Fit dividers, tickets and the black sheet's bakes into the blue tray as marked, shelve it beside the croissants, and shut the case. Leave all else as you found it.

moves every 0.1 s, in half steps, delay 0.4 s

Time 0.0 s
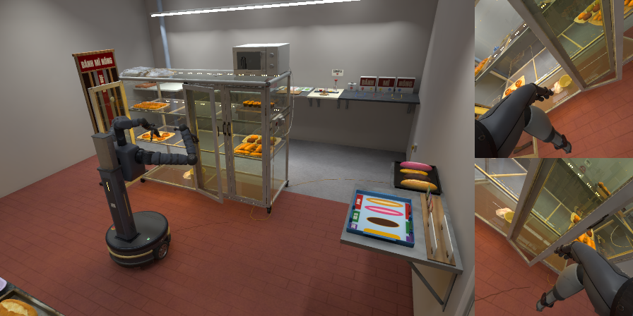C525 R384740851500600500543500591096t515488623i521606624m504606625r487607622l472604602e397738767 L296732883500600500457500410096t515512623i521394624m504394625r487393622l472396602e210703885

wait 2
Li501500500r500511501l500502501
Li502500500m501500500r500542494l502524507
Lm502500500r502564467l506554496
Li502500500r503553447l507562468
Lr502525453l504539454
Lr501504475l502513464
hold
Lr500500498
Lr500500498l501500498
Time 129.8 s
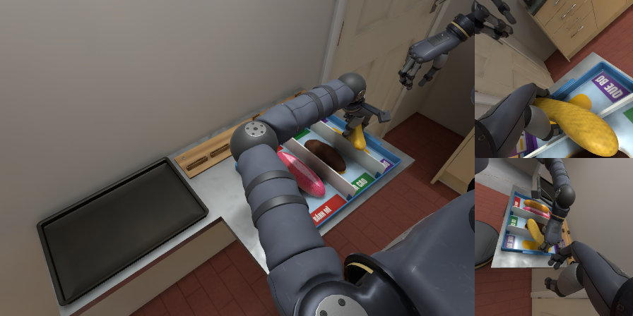C549 R619622423500600500401500488024t515527624i524566626m507566625r490540565l479539559e690602373 L580658409488599499421490440034t516478624i521429626m504429625r490460566l479461560e504603347

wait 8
L503498500
L506498501
L508496501
L508496501
L507496499
L504496499
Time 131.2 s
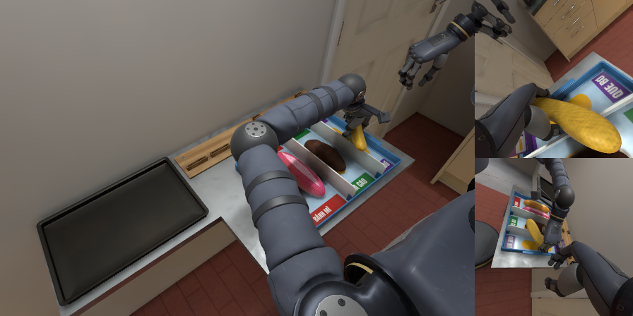C549 R619622423500600500401500488024t515527624i524566626m507566625r490540566l479539559e690602373 L581658409488599499421490440034t516478624i521429626m504429625r490460566l479461560e504603347

hold
L500500500
hold
L500500500
hold
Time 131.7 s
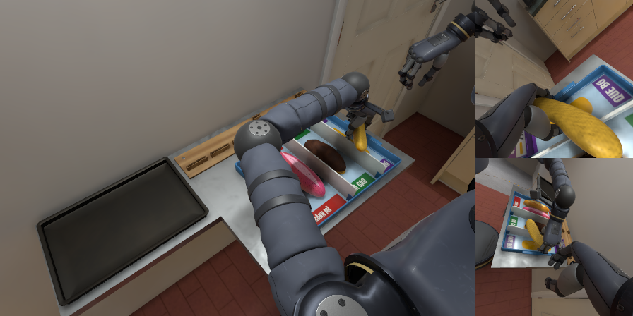C549 R619622423500600500401500488024t515527624i524566626m507566625r490540565l479539559e690602373 L582657409488599499421490440034t516478624i521429626m504429625r490460566l479461560e506603347

hold
L502498499
L506498498
L510498497
L512496499
L510496500
L507496502
L502498506
L500498510
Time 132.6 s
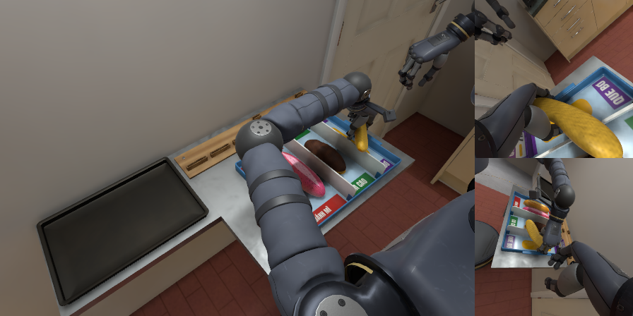C549 R619622423500600500401500488024t515527624i524566626m507566625r490540565l479539559e690602373 L584657409488599499421490440034t516478624i521429626m504429625r490460566l479461560e507602348

L499500511
L497498512
L494498512
L494498512
L494498512
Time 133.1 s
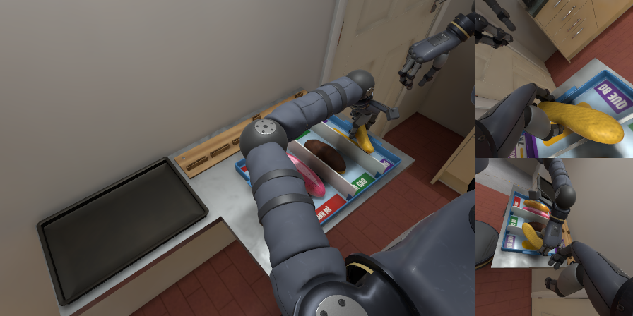C549 R619622423500600500401500488024t515527624i524566626m507566625r490540566l479539559e690602373 L585656410488599499421490440034t516478624i521429626m504429625r490460566l479461560e509602348

L494496512
L496496508
L497498505
hold
hold
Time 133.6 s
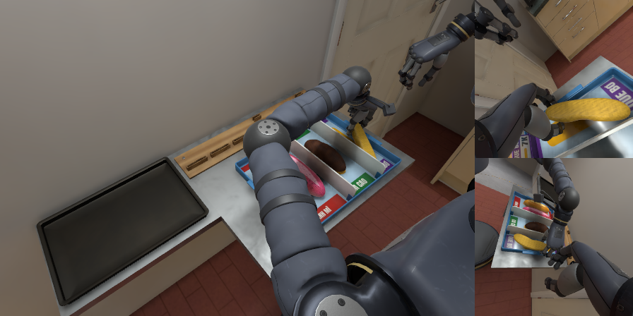C549 R619622423500600500401500488024t515527624i524566626m507566625r490540566l479539559e690602373 L584656414488599499421490440034t516478624i521429626m504429625r490460566l479461560e510603348

hold
hold
hold
hold
hold
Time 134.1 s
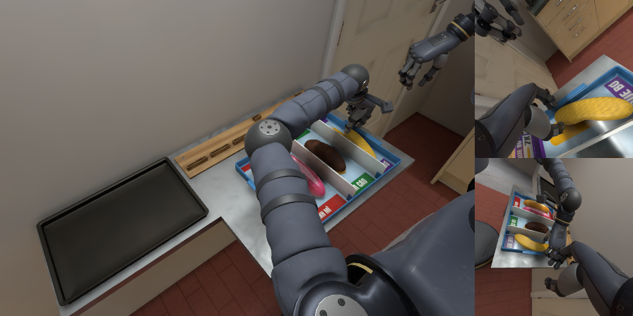C549 R619622423500600500401500488024t515527624i524566626m507566625r490540565l479539559e690602373 L583655415488599499421490440034t516478624i521429626m504429625r490460566l479461560e511603348

hold
hold
hold
hold
Li500498500m500497500
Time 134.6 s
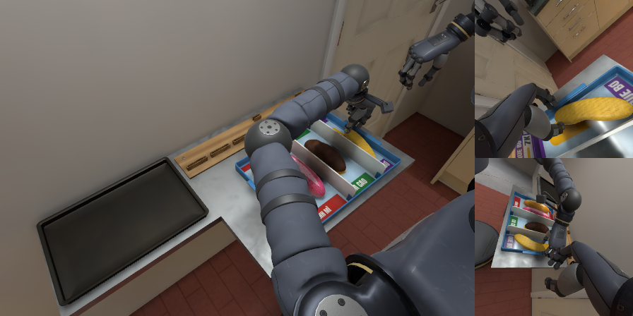C549 R619622423500600500401500488024t515527624i524566626m507566625r490540565l479539559e690602373 L583655415488599499421490440034t516478624i521429626m504429625r490460566l479461560e511603348

Li500487500m500489500
Li499485501m500485503
Li500485500m500485502
Li500485499m500485501
Li501486498m500485500
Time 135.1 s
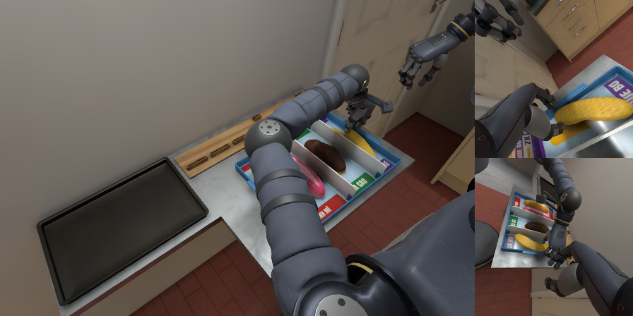C549 R619622423500600500401500488024t515527624i524566626m507566625r490540566l479539559e690602373 L583655415488599499421490440035t516478624i521428626m504428625r490460566l479461560e511603348

Li500489498m500485499
Li500493499m500485498
Li500495499m500485497
hold
Li500496499
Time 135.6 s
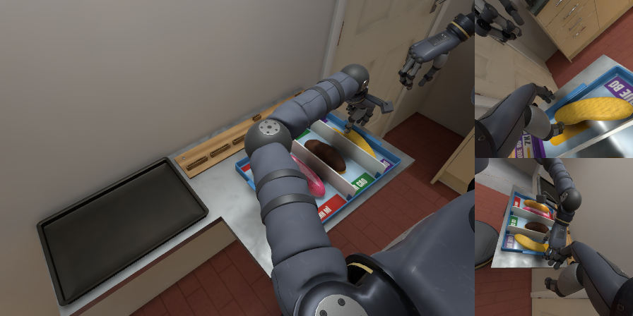C549 R619622423500600500401500488024t515527624i524566626m507566625r490540565l479539559e690602373 L583655415488599499421490440058t516478624i521405625m504405627r490460566l479461560e511603348

Lm500498499
hold
L500500497i500498500
L503498485501500494500
L505496471500500490500i500498500
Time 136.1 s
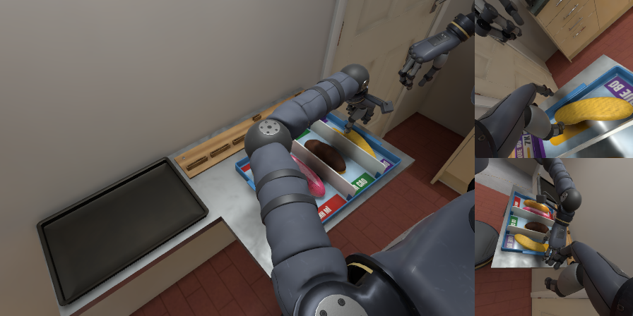C549 R619622423500600500401500488024t515527624i524566626m507566625r490540566l479539559e690602373 L583655415488599499421490440072t516478624i521395623m504386625r490460566l479461560e511603348

L505496458500500487500i501496499
L506498452500500484500i501495498
L506504462500500487500
L503512478499500493500
L501522492
L502526499
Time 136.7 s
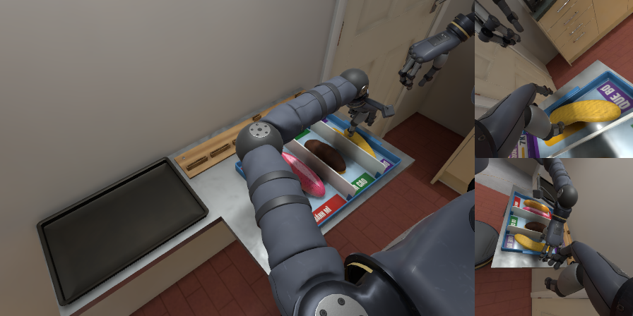C549 R619622423500600500401500488024t515527624i524566626m507566625r490540566l479539559e690602373 L585655410494600500420495440074t516478624i521391623m504385624r490460566l479461560e505604347

L502524499
L502518499
L506512501
L511508501e510498503
L511504501
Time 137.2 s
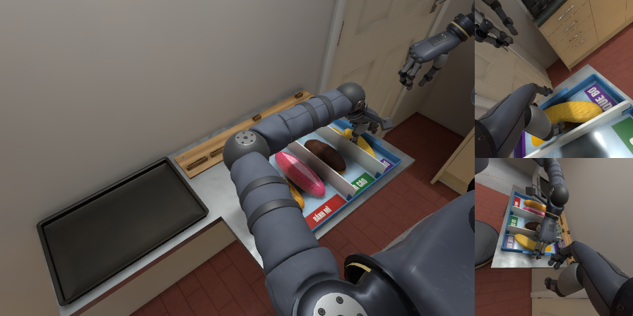C549 R619622423500600500401500488024t515527624i524566626m507566625r490540566l479539559e690602373 L586659404500600500420500440075t516478624i522389622m504385624r490460566l479461560e500608346

L510500503
L508498501
L507500499
L503500500
hold
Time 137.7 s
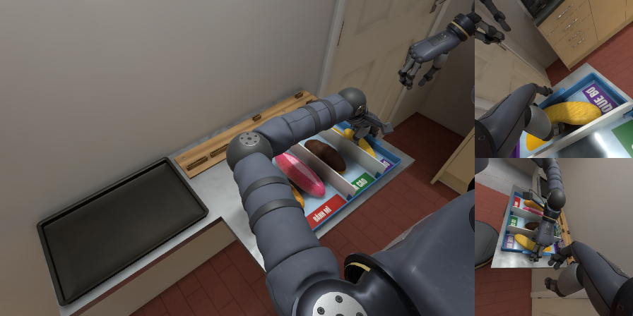C549 R619622423500600500401500488024t515527624i524566626m507566625r490540565l479539559e690602373 L588662404500600500420500440076t516478624i522389622m504385624r490460566l479461560e502609346

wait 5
L500498500
L499494498
L499492498
L499492498
L499492498
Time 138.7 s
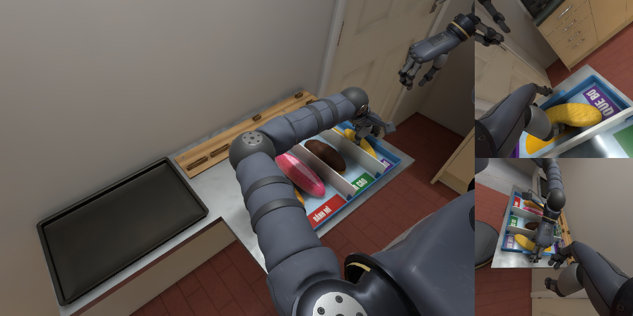C549 R619622423500600500401500488024t515527624i524566626m507566625r490540566l479539559e690602373 L589662405500600500420500440077t516479625i522389622m504385624r490460566l479461560e503609346

L500492500
L500490500
L500490500
hold
L500496500
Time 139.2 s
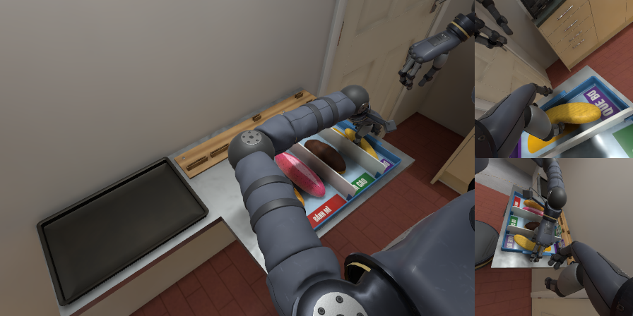C549 R619622423500600500401500488024t515527624i524566626m507566625r490540566l479539559e690602373 L588660404500600500420500440076t516478624i522389622m504385624r490460566l479461560e502608346

hold
hold
hold
hold
hold
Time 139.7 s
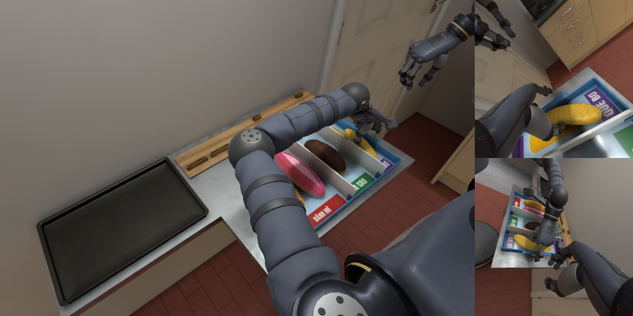C549 R619622423500600500401500488024t515527624i524566626m507566625r490540565l479539559e690602373 L589658404500600500420500440076t516478624i522389622m504385624r490460566l479461560e502607346

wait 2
L498504497
L495508494
L493514495
L496518498
L500520500
L504518502
L507510505
L508502507
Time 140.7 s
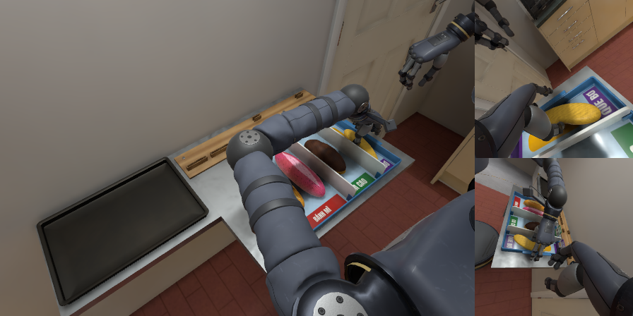C549 R619622423500600500401500488024t515527624i524566626m507566625r490540566l479539559e690602373 L588660404500600500420500440076t516478624i522389622m504385624r490460566l479461560e501608346

L508496504
L505494503
L502492503
L501490502
L501490502
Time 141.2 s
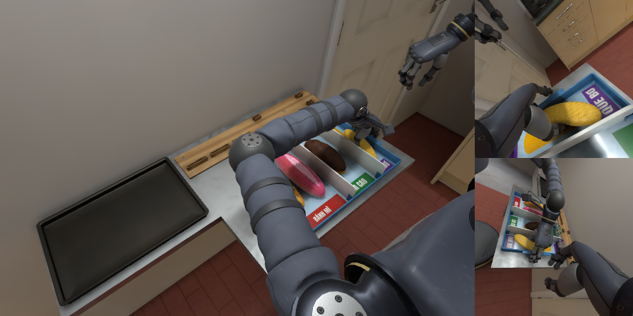C549 R619622423500600500401500488024t515527624i524566626m507566625r490540565l479539559e690602373 L589663405500600500420500440077t516479625i522389622m504385624r490460566l479461560e503610346

L501490502
L501492502
hold
hold
hold
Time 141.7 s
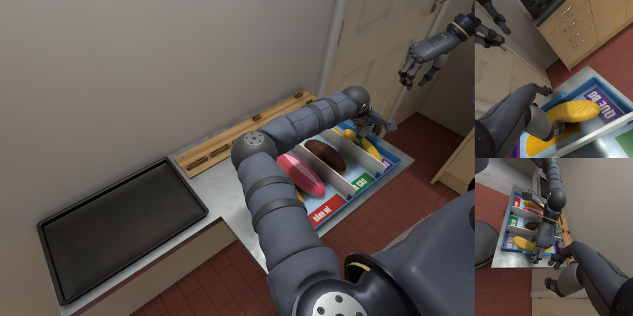C549 R619622423500600500401500488024t515527624i524566626m507566625r490540565l479539559e690602373 L590661405500600500420500440077t516479625i522389622m504385624r490460566l479461560e504609347

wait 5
L502498499
L503496500
L503494500
L501492502
L501492502502500499500
L504494502
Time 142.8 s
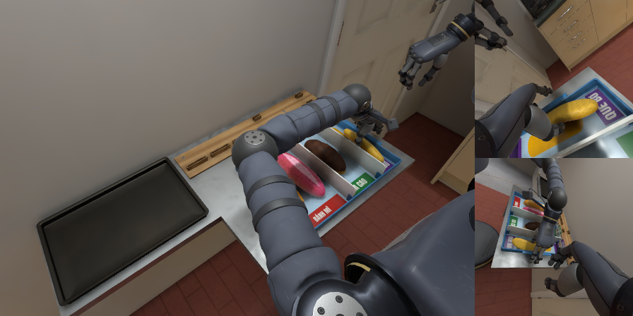C549 R619622423500600500401500488024t515527624i524566626m507566625r490540566l479539559e690602373 L590660405500600500420500440077t516479625i522389622m504385624r490460566l479461560e504609347

L504494502e504488502
L504494502e503490500
L501496502
L501498502
hold
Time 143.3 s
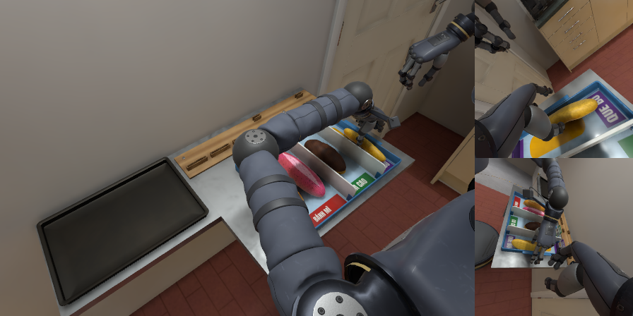C549 R619622423500600500401500488024t515527624i524566626m507566625r490540565l479539559e690602373 L591658406500600500420501440076t516479625i522389622m504385624r490460566l479461560e505608347

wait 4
L500498500
L501498502
L502498503
L504498502498500501500
L504496502
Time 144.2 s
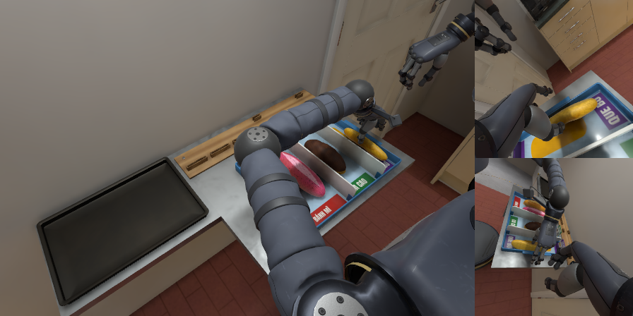C549 R619622423500600500401500488024t515527624i524566626m507566625r490540565l479539559e690601373 L591657406500600500420501440076t516479625i522389622m504385624r490460566l479461560e506607347

L504496502
L502496503
L502496503
hold
L503500500
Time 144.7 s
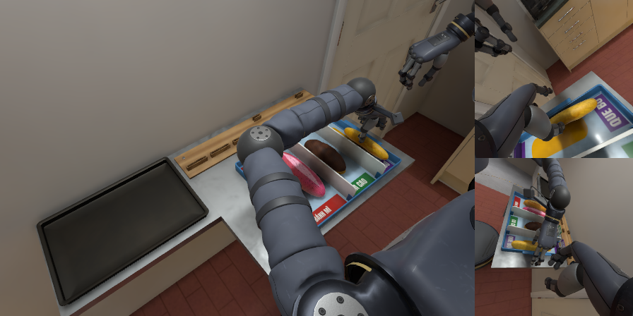C549 R619622423500600500401500488024t515527624i524566626m507566625r490540566l479539559e690601373 L592657407500600500420500440076t516479625i522389622m504385624r490460566l479461560e507606348

hold
hold
hold
hold
hold
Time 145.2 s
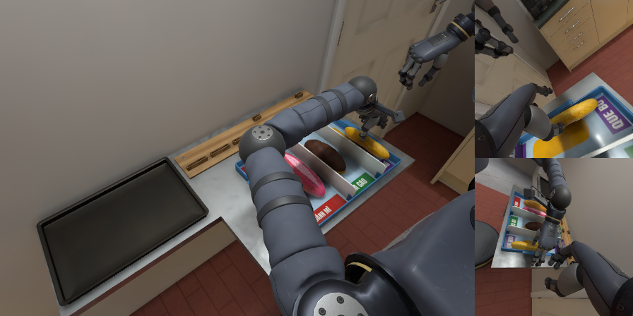C549 R619622423500600500401500488024t515527624i524566626m507566625r490540566l479539559e690601373 L593656408500600500420500440076t516479625i522389622m504385624r490460566l479461560e508606348

L500498500
L501498502
L504496502
L505496503
L505498503
L504498505503498500500
L505498503
L504498502500500500500
L504500502
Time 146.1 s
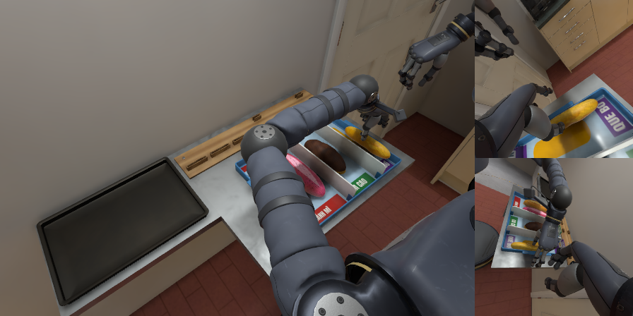C549 R619622423500600500401500488024t515527624i524566626m507566625r490540566l479539559e690601373 L594655408500600500420500440076t516479625i522389622m504385624r490460566l479461560e509606348

hold
L501500502
hold
hold
hold
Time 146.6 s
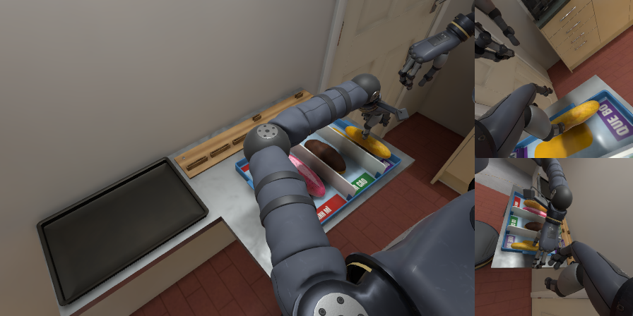C549 R619622423500600500401500488024t515527624i524566626m507566625r490540566l479539559e690601373 L595655409500600500420500439077t516479625i522389622m504385624r490460566l479461560e510606348

hold
Li499504502m500513503
Li500510504m499515503
Li500515505m499515503
Li501515504m499515501
Li500515503m500515500
Li500510502m500515500
Li499510501m501515499
Li500506500m501513498
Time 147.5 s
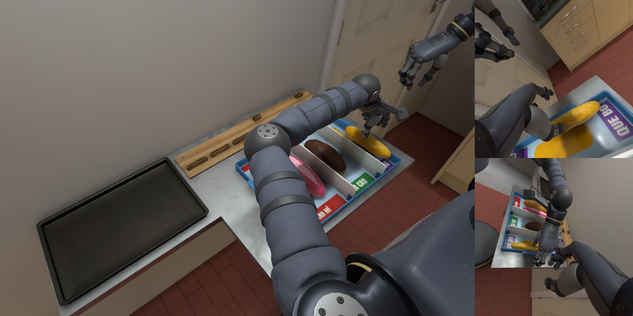C549 R619622423500600500401500488024t515527624i524566626m507566625r490540566l479539559e690601373 L595655409500600500420500439066t516479625i522398625m503399627r490460566l479461560e511606348

Li500502500m501513498
Li500503500m500508499
Li500504500
Li500503500
Li500502499
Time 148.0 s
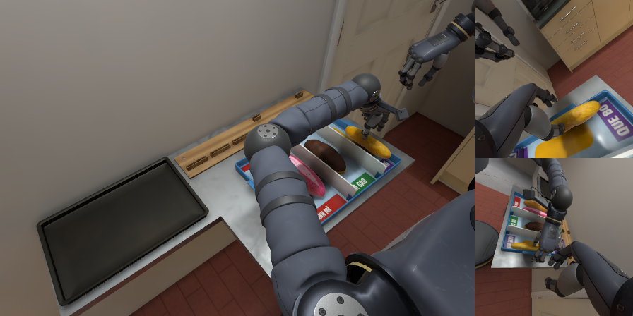C549 R619622423500600500401500488024t515527624i524566626m507566625r490540566l479539559e690601373 L595655409500600500420500439045t516480625i521417629m504422626r490460566l479461560e511606348

L498500497502500496500i500502499
L495500491505502493500i500503499
L494502489507502492500i500505499
L491504489505500491500i500505499
L493506488507500489500i499505499
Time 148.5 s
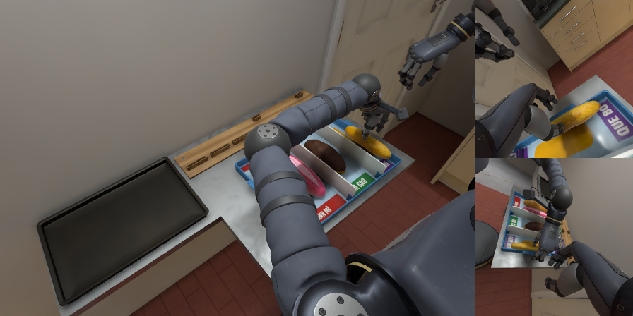C549 R619622423500600500401500488024t515527624i524566626m507566625r490540565l479539559e690601373 L595655409500600500420500439039t516479625i522420629m504430625r490460566l479461560e511606348

L494506487507500489500i499504499
L496508488507500489500i500504499
L495508491507500492500i500502499
L498506494503500495500
L499504496502500496500
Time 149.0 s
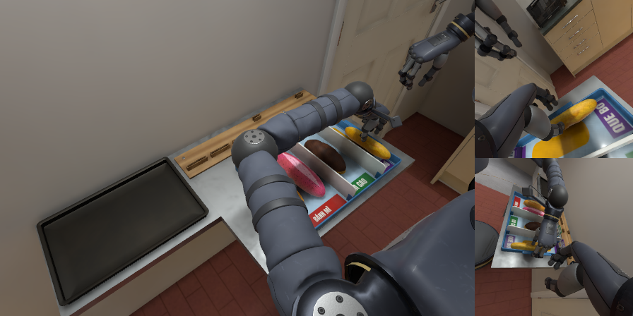C549 R619622423500600500401500488024t515527624i524566626m507566625r490540565l479539559e690601373 L593656407506600505420508440035t516478624i522426627m504430625r490460566l479461560e503609347

hold
hold
hold
hold
hold
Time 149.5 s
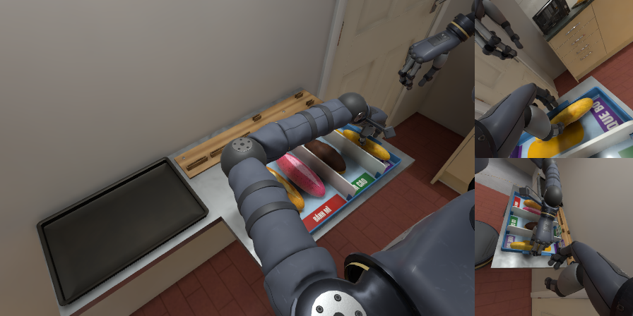C549 R619622423500600500401500488024t515527624i524566626m507566625r490540566l479539559e690601373 L593657405514599510421517441033t516478624i521430626m504430625r490460566l479461560e498612345

Li501507500m500507501
hold
Li500507500m500507501
Li500507500m500509499
Li499507500m500508499
Li500507500m500507499
Lm500503499
hold
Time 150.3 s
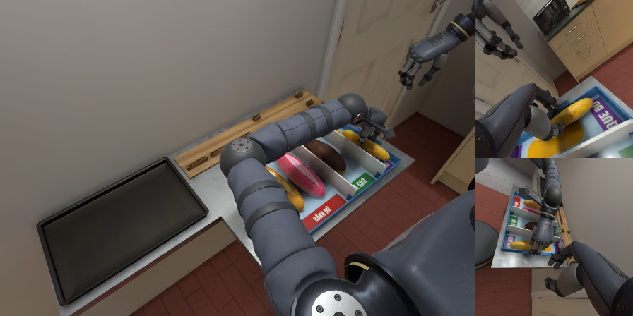C549 R619622423500600500401500488024t515527624i524566626m507566625r490540566l479539559e690601373 L593657405514598511421517441027t516478624i522436626m504437626r490460566l479461560e498612345

Lm500499500
hold
hold
Li499505497m501510494
hold
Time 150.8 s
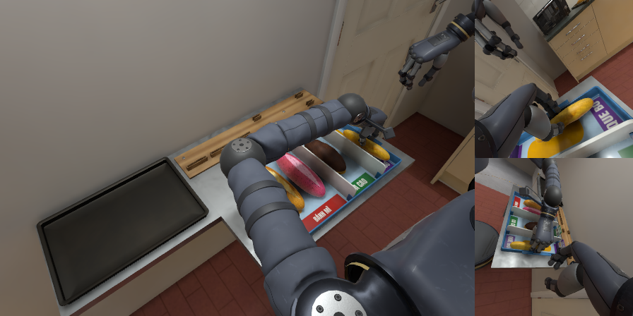C549 R619622423500600500401500488024t515527624i524566626m507566625r490540566l479539559e690601373 L593657405514598511421518441018t516478624i521445626m504445625r490460566l479461560e498612345

Li499505497
Li500505497m500504495
Li500505497m500503496
Li500505497m500503496
Li500504497m500502497
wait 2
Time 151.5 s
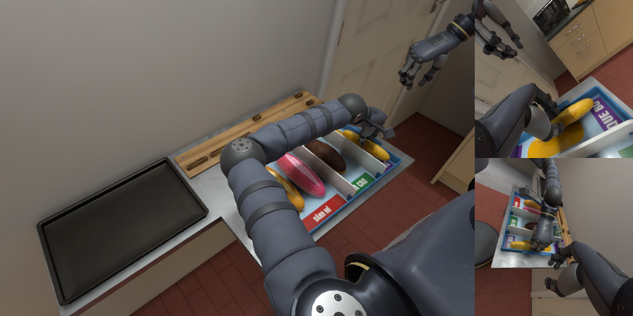C549 R619622423500600500401500488024t515527624i524566626m507566625r490540566l479539559e690601373 L593657405514598511421517441011t516479625i520451622m505454619r490460566l479461560e498612345

L502498499498500501500
L502496499497500505500e509484505
L500496500495500507500e509478505
L499496498493500508500e512482506
L499496498493500508500
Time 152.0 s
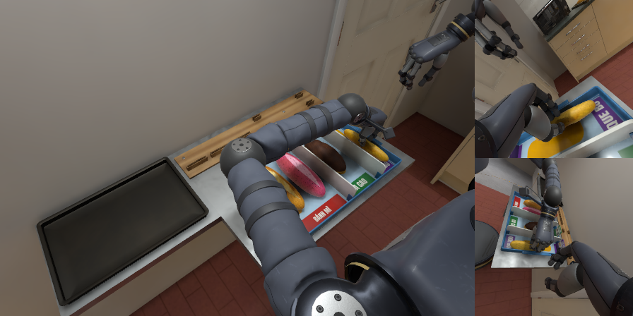C549 R619622423500600500401500488024t515527624i524566626m507566625r490540566l479539559e690601373 L593657405514598511421518441008t516479625i521456619m505457614r490460566l479461560e498612345

L499496498495500509500
L499498498495500507500
L497498500498500504500
hold
hold
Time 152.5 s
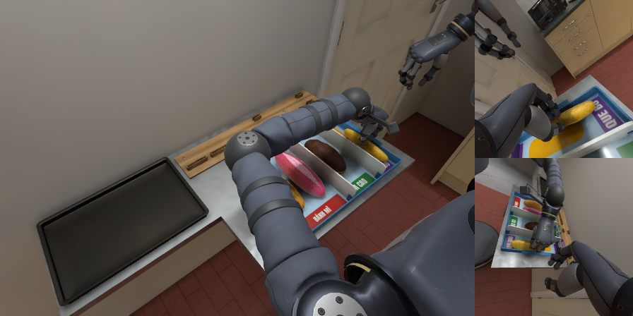C549 R619622423500600500401500488024t515527624i524566626m507566625r490540566l479539559e689602373 L593656404508600506420510440006t516478624i521456618m505457614r490460566l479461560e501608346

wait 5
Li500498501m500498503
Li500487506m500488508
Li499488505
Li499486505m500488506
Li500487503m500489504
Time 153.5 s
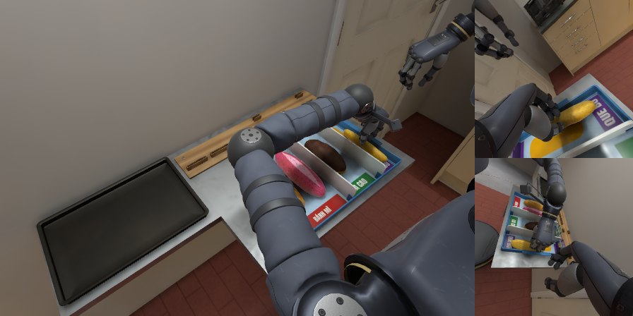C549 R619622423500600500401500488024t515527624i524566626m507566625r490540566l479539559e690602373 L592656404504600504420506440006t516478624i521456618m505457614r490460566l479461560e502607346

Li500487503m500489503
Li500488502m500489502
Li500489501m500490502
Li500490500m500489501
Li501490500m500489501
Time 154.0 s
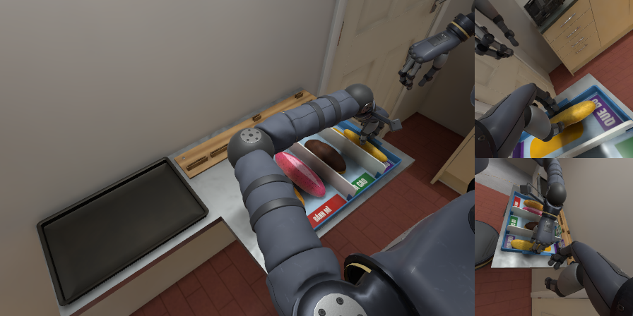C549 R619622423500600500401500488024t515527624i524566626m507566625r490540565l479539559e690602373 L592656404504600504420506440024t516478624i520437625m505440624r490460566l479461560e502607346

Li501489499m500490500
Li501489499m499489500
Li500490499m499489500
Lm499490499
L498502497502500499500m500494499
